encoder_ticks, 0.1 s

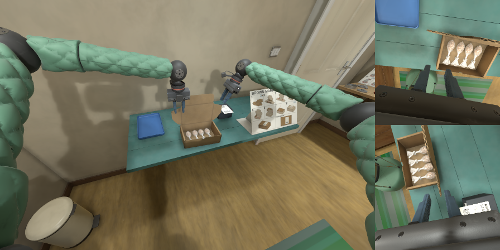R joints 86 39 -80 83 108 -86 -64, 885 -162 232, -13 39 -91, 95 30 -1, 31. L joints 112 36 -111 109 104 -77 83, 729 101 239, 0 -1 -100, 27 -96 1, 32. Torso joints 625. Base. Head 4 39. Camera 149 13 616, 77 6 -63, 8 -100 0
3028,2497,1136,2989,3275,1070,1320,31,3325,2462,781,3288,3230,1173,2996,32,625,0,0,2048,2098,2490

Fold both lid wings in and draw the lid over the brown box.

3027,2497,1136,2989,3275,1070,1319,31,3331,2480,792,3285,3231,1160,2902,33,625,0,0,2048,2098,2490
